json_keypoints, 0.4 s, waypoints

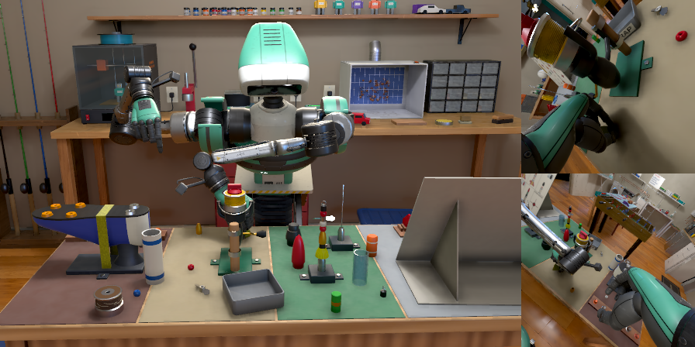R 396 -312 243, -4 16 -99, 97 26 0, 17, tips 15 24 124, 15 70 126, 7 43 74, -10 40 66, -21 39 59. L 479 -86 16, -20 16 -97, -67 -74 1, 3, tips 15 -32 124, 16 -56 125, 7 -44 68, -9 -41 61, -21 -40 55. Base. Camera 1652 20 545, -96 -4 -29, -4 100 -1
{"right": {"points": [401.1, -331.9, 361.1, 378.0, -317.3, 242.8, 414.0, -307.6, 242.9], "thumb": [14.9, 24.3, 124.4], "index": [15.2, 69.8, 125.5], "middle": [6.5, 43.4, 74.0], "ring": [-9.6, 40.1, 65.9], "little": [-21.2, 39.1, 59.4]}, "left": {"points": [502.5, -105.7, 131.9, 471.4, -94.6, 15.9, 486.8, -77.6, 15.7], "thumb": [15.4, -32.3, 124.3], "index": [16.0, -56.4, 125.0], "middle": [6.5, -44.0, 67.8], "ring": [-9.4, -40.6, 60.5], "little": [-20.7, -40.0, 54.7]}, "base": [0.0, 0.0, 0.000]}

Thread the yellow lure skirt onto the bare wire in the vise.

{"right": {"points": [401.4, -331.6, 361.2, 377.6, -316.9, 242.9, 414.5, -307.1, 242.9], "thumb": [14.9, 23.7, 124.2], "index": [14.8, 70.6, 126.1], "middle": [6.5, 43.4, 73.8], "ring": [-9.7, 40.0, 65.8], "little": [-20.6, 39.1, 59.1]}, "left": {"points": [499.5, -103.9, 144.9, 471.7, -94.2, 28.1, 485.4, -79.6, 27.8], "thumb": [15.2, -37.3, 123.1], "index": [16.0, -53.5, 124.0], "middle": [6.5, -43.9, 67.6], "ring": [-10.4, -41.5, 59.6], "little": [-20.5, -40.4, 54.3]}, "base": [0.1, 0.1, 0.000]}
